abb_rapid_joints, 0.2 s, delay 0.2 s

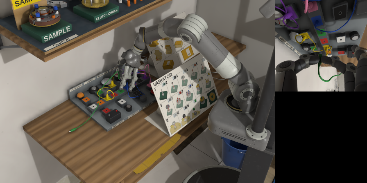R joints -32 38 -49 102 56 64 145, 706 50 1014, 37 36 -85, -79 61 -8, 3, tips 0 -17 159, 30 95 176, 0 10 161, -30 95 176. Torso joints 770. Base. Camera -122 1311 2116, 39 -68 -63, -87 -49 -1
MoveAbsJ [-31.6,38.5,-49.1,101.8,55.6,63.6,145.3], vmax, fine, tool0;
g_MoveTo 3.5;
Set_thumb [0.0,-16.9,159.1];
Set_index [30.3,94.8,175.8];
Set_middle [0.0,9.9,160.6];
Set_ring [-30.3,94.9,176.3];
Set_torso [770.3];
Set_base [0.0,0.0,0.0];

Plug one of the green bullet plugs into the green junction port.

MoveAbsJ [-26.9,46.8,-45.7,99.9,60.1,65.2,147.7], vmax, fine, tool0;
g_MoveTo 0.5;
Set_thumb [0.0,3.1,144.9];
Set_middle [0.0,-19.0,138.2];
Set_ring [-30.3,94.8,176.3];
